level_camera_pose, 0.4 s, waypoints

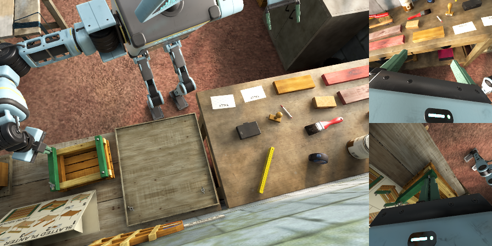R -500 831 174, 1 100 2, 21 -2 98, 3. L 484 781 765, 26 58 -78, -92 39 -2, 110. Base. Camera 964, 3 94 33, 100 -3 0
R375708293501600502521498598003 L621695441526558422408539498110 B500500500

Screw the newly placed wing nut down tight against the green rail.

R375708294499600502579499561000
